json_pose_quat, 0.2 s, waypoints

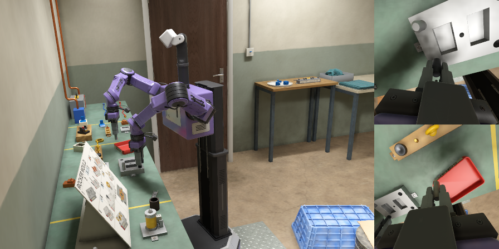R 429 -180 139, 0 1 -100, -44 -90 -1, 15. L 396 125 58, 0 0 -100, -66 -75 -1, 19. Base. Camera 868 1644 755, -42 -85 -31, -89 46 -4
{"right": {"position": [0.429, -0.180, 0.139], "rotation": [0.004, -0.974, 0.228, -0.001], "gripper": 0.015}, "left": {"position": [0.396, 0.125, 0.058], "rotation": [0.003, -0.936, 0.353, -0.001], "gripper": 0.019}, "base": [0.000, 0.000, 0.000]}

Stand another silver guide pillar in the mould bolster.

{"right": {"position": [0.429, -0.180, 0.140], "rotation": [0.003, -0.973, 0.229, -0.001], "gripper": 0.000}, "left": {"position": [0.397, 0.126, 0.052], "rotation": [0.006, -0.936, 0.353, -0.003], "gripper": 0.034}}
